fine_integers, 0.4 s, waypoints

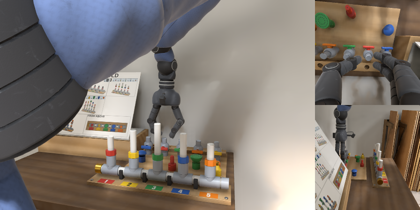R 791 -11 927, 0 3 -100, -24 97 3, 31, tips 0 -28 176, 15 25 178, -15 26 178. Camera -35 -471 1168, 85 51 -14, 51 -86 -1
79130,-1113,92701,3808,-31178,-524,3102,0,-2758,17649,1517,2548,17831,-1517,2639,17782

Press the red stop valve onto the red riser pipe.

79182,-1080,90484,3808,-31183,-532,1677,0,-1978,17647,1517,1633,17835,-1517,2032,17782
